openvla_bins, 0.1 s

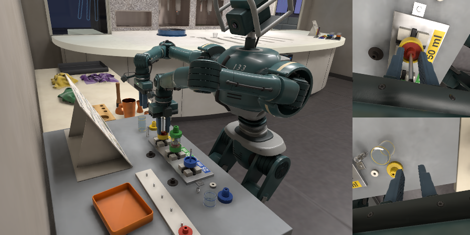R -157 -61 1209, -3 91 41, -49 -37 79, 26. L -54 53 1052, -3 91 41, 88 -17 45, 26. Base. Camera 548, 3 -91 -41

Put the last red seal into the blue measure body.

128 128 128 128 128 128 60 128 117 122 128 128 128 61 128 128 128
